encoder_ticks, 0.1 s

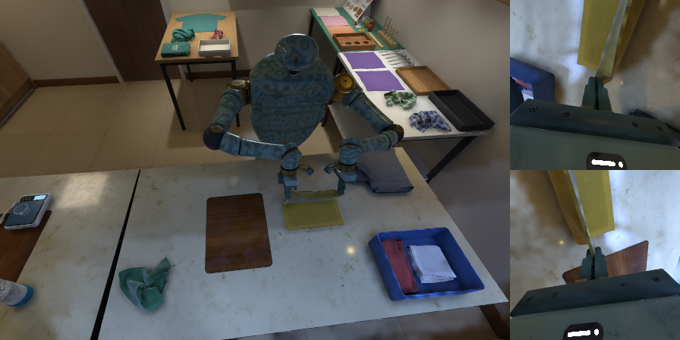R joints 106 23 -102 108 99 -92 25, 515 -60 129, 31 0 -95, 95 1 31, 3. L joints 77 42 -67 117 99 -120 18, 517 175 134, 32 1 -95, -95 -1 -32, 2. Torso joints 241. Base. Camera 1022 -240 981, -61 5 -79, 9 100 -1
3258,2312,882,3279,3176,996,2336,3,2923,2521,1288,3383,3174,685,2258,2,241,0,0,2048

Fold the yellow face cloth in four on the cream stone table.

3259,2313,882,3282,3177,996,2337,0,2924,2522,1288,3385,3175,684,2259,1,241,5,0,2048
